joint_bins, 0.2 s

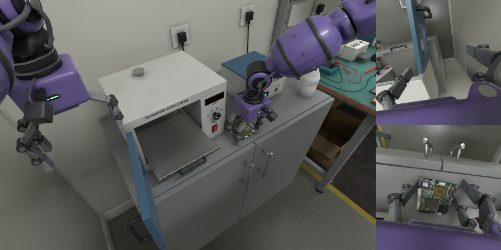R joints 129 60 -125 94 -76 48 -124, 630 -182 14, 5 0 -100, 10 100 0, 100. L joints 123 84 -77 92 -75 98 -144, 607 299 294, 0 0 -100, 0 100 0, 128. Torso joints 392. Camera 254 243 591, 64 -32 -69, -51 -86 -8

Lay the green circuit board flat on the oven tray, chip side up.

128 128 128 128 128 128 128 162 128 128 128 128 128 128 128 255 128
